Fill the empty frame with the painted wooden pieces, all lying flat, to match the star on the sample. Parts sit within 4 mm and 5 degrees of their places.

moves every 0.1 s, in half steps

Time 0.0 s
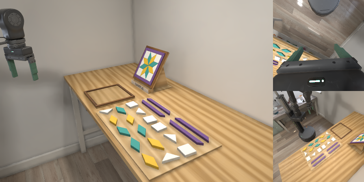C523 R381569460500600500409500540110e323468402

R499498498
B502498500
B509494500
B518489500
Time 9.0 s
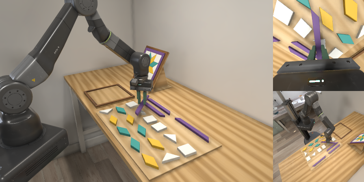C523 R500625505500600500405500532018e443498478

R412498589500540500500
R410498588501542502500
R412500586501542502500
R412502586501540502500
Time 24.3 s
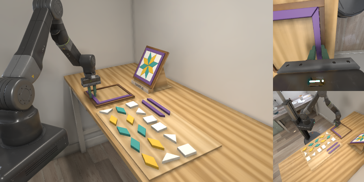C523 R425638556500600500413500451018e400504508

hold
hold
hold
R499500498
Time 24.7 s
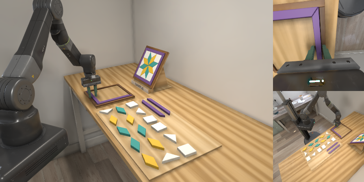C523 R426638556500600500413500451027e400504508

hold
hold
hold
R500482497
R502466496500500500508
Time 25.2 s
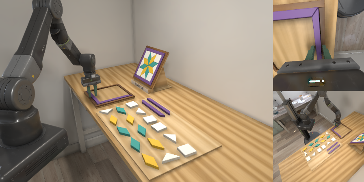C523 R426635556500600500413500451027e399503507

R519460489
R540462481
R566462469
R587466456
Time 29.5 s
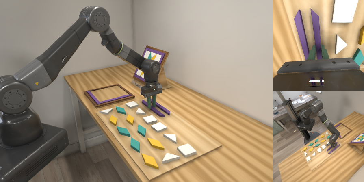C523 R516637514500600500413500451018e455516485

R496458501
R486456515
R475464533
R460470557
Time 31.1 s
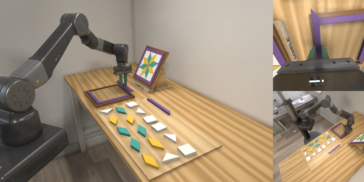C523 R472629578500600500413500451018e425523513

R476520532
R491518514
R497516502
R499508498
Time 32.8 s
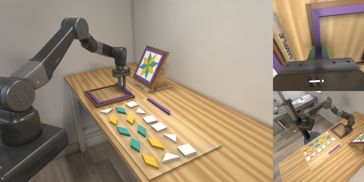C523 R471634581500600500413500451018e424528516

R499508498
R499510498
R500510497
R500508497
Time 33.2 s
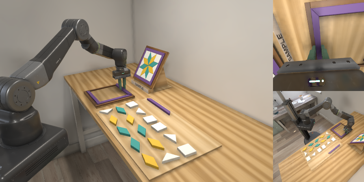C523 R471636581500600500413500451018e424529516

R502508499
R500506500
R499504498
hold
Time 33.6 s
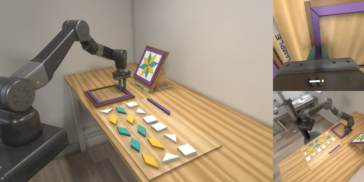C523 R471638581500600500413500451018e424530517

hold
R499498498500500500510
R499498498500500500509
hold
hold
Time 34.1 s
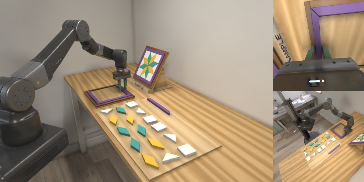C523 R471638581500600500413500451027e424530517

hold
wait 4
R499484498
R502468496500500500508
R513458483
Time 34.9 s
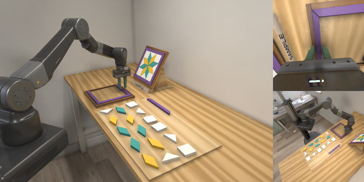C523 R471633580500600500413500451027e424528516

R528460467
R547462446
R563468430
R574472419
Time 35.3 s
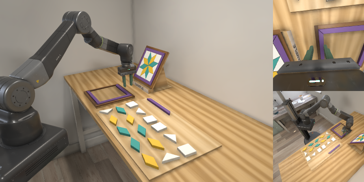C523 R483626568500600500413500451035e429520509

R577476412
R578484411
R580490412
R579498411
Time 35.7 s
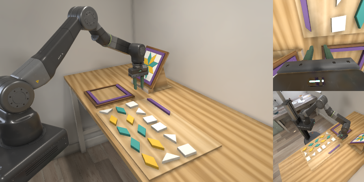C523 R501623549500600500413500451035e439515499

R579500411
R579506411
R577512412
R570518422
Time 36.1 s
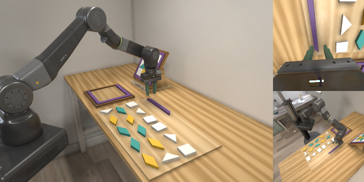C523 R518625529500600500413500451035e450516490

R556522434
R540526453
R525526470
R509522486
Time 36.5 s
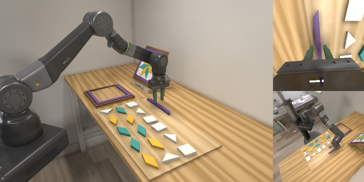C523 R526632520500600500413500451035e457520486

R501516494
R497508500
R497504500
hold
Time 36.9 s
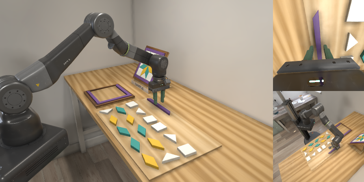C523 R526634520500600500413500451035e458522486

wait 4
R496498501
hold
hold
hold
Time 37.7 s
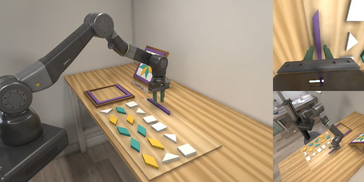C523 R526634520500600500413500451035e458522486

R497508500
R497520500
R497520500500498500500
R497510500500498500465
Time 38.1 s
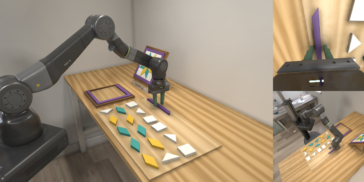C523 R526637520500600500413500451035e459524487

hold
hold
hold
hold
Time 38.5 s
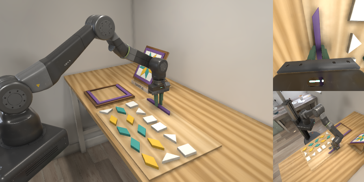C523 R526638520500600500413500451018e459524487

hold
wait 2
R497478500
R496460501500502500500
R481456511500512500500
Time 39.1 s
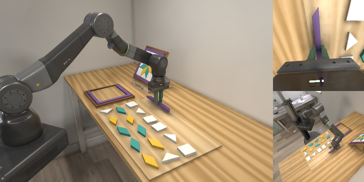C523 R525632521500600500412500452018e458521486

R462466525500522500500
R439470545500532500500
R420474560500542500500
R407478570500546500500
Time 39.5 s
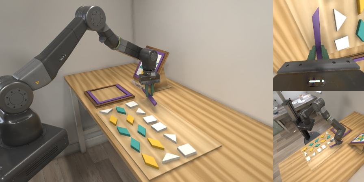C523 R514627530500600500404500473018e449515490

R401484575500546500500
R399492576500544500500
R399496576500544500500
R399498576501546502500
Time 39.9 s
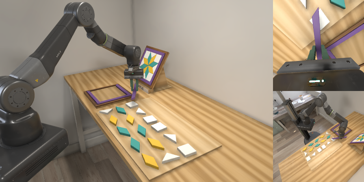C523 R489625549500600500401500512018e436511498

R398498577501546502500
R398498574500546500500
R398500574500546500500
R399500576501546502500
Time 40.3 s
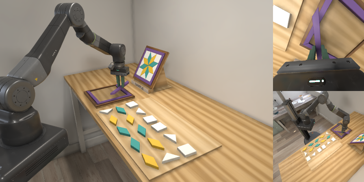C523 R470625564500600499409500541018e423511506

R400498577501546502500
R399502576502546499500
R403506573502546499500
R412512566501546502500
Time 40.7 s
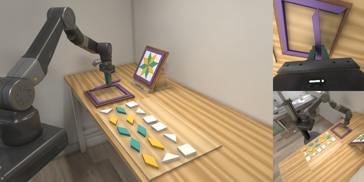C523 R446626583500600500432501573018e410516514

R427514556501544502500
R447518539500534500500
R466518522500524500500
R484518509
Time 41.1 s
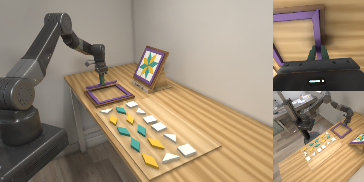C523 R435631591500600499451501587018e404522519

R497514502
R502510499
R500504497
R500500497
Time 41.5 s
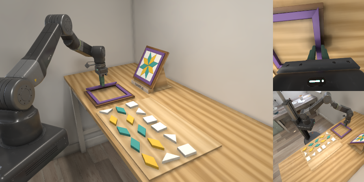C523 R435633591500600500451500587018e404523520

hold
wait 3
R502498496502502499500
hold
hold
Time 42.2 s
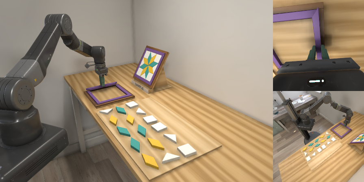C523 R436633591500600500451500587018e404523520

hold
hold
R502502499
R502506499500498500500
R499508498
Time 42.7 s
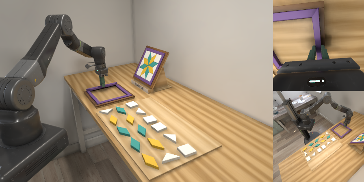C523 R436634591500600500451500587018e404524520

R499508498
R500508497
R500508497
R499508498
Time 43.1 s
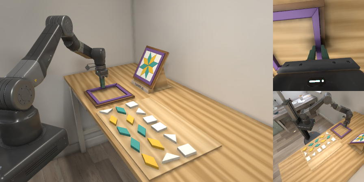C523 R436636591500600500451500587018e404525521

R499508498
R500506500
hold
R500500497
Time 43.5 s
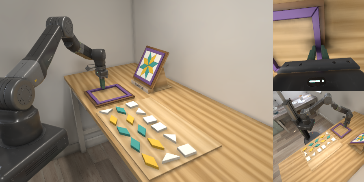C523 R436638591500600500451500587018e404526521

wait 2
R500500497500500500500
R499500498500500500510
R499500498500500500509
hold
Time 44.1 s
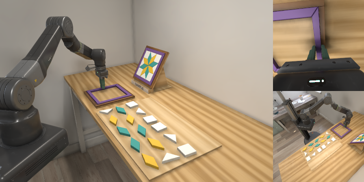C523 R436638591500600500451500587028e404526521

hold
hold
R502496499
hold
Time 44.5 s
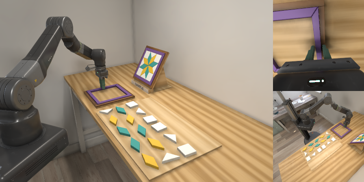C523 R436638591500600500451500587027e404526521

hold
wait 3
R500484497
R501468494500500500527
R507458480500494500500
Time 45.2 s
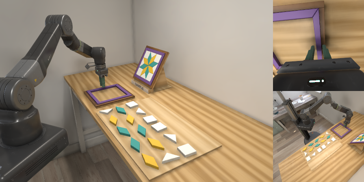C523 R436633590500600500450500587027e404524520

R518458460500488500500
R530462436500482500500
R539466417500478500500
R547472404500478500500
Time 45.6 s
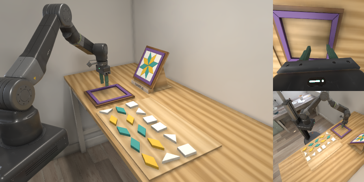C523 R443626576500600501438500579054e407512512

R551476396500476500500
R551484394500476500500
R550490395498476501500
R550496395497476500500
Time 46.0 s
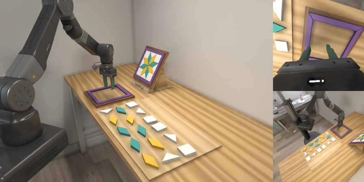C523 R454623553500600500425499566054e414500501

R551498394499478498500
R550498392500478500500
R548498393500476500500
R550498395499476498500
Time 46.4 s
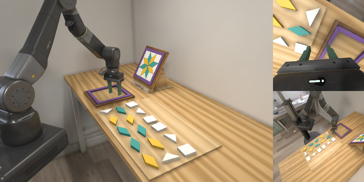C523 R465623529500600501414499551054e421493490

R550498395499476498500
R550500395498476501500
R550502395498476501500
R550508395499476498500
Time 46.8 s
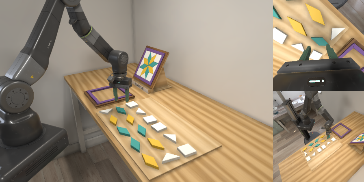C523 R477624506499600500406499535054e429490479

R548514396499478498500
R542518408499478498500
R535524423499478498500
R524526445499482498500
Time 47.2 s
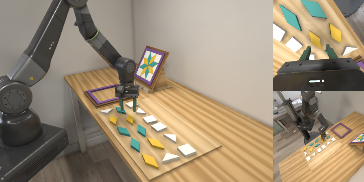C523 R485628487500600500402500519054e438491471

R515528462500486500500
R504522482
R501516494
R497510500499500498500
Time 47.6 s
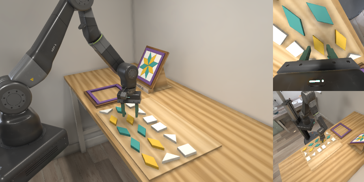C523 R487633484500600500401500514054e443494471

R497504500
R497500500
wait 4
R496498501
hold
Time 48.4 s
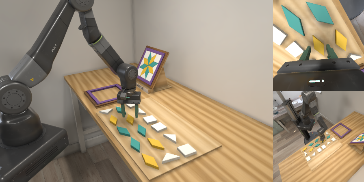C523 R487634484500600500401500514054e443494471

hold
hold
R496510501
R494520499
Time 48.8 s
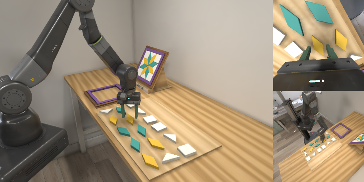C523 R486635484500600500401500514054e444495472

R496518501
R497510500500500500460
R497504500500500500460
R499500498500500500460
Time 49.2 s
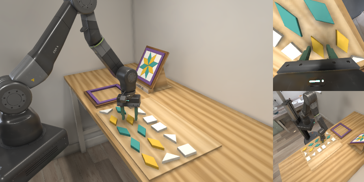C523 R486638485500600500401500514054e445497473

hold
hold
R496498498500500500462
hold
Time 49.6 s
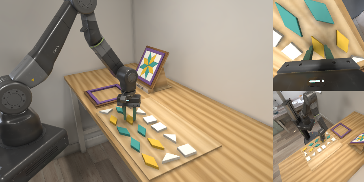C523 R486638484500600500401500514037e445497473

hold
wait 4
R499480498
R497460502
R487456517502502499500
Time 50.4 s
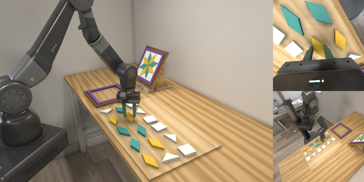C523 R486632485500600500401500514037e443494472

R477466536500504500500
R466472559500504500500
R457474581500504500500
R448480592500504500500
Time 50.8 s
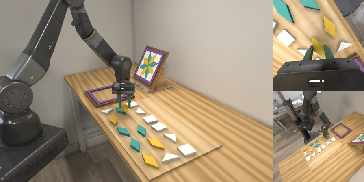C523 R478626500500600500402500518037e434490476

R446486599500504500500
R445492602500504500500
R443498601501504502500
R443498601503506500500
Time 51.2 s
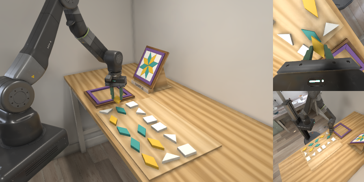C523 R466625522500600499402500521037e425492486

R444498600
R444502600500504500500
R446508599500506500500
R452512590503506500500
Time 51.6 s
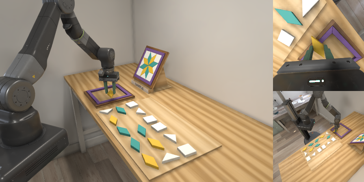C523 R455627545501600499403501525037e417497497

R460514574503504500500
R470518551
R482522533500502500500
R492518516
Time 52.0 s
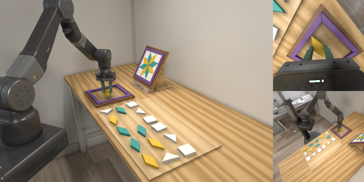C523 R449631555500600499404501527037e413503504

R497514502
R499508498
R500506497
hold
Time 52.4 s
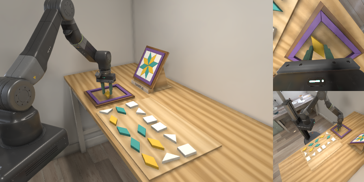C523 R449633555500600500404500527037e413505505

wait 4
R500498497
hold
hold
hold
R500500500
R500502500
